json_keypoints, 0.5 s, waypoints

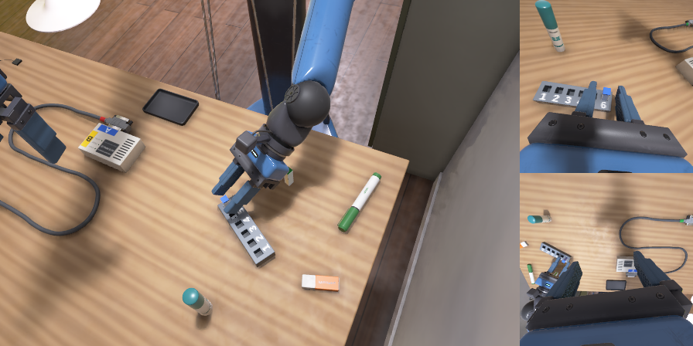R 629 -99 280, 2 1 -100, 8 -100 0, 94. L 533 114 51, 64 -51 -58, -63 -78 0, 36. Camera 776 332 636, -45 -26 -85, -32 94 -11
{"right": {"points": [626.5, -99.6, 400.5, 624.1, -42.0, 280.7, 633.0, -155.7, 280.2]}, "left": {"points": [457.1, 175.4, 121.0, 515.9, 92.6, 51.2, 550.8, 136.2, 51.2]}}

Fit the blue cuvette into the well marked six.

{"right": {"points": [626.0, -99.5, 400.7, 623.7, -42.0, 281.0, 632.6, -155.6, 280.4]}, "left": {"points": [423.6, 200.7, 191.0, 470.3, 102.8, 121.1, 529.4, 176.6, 121.3]}}
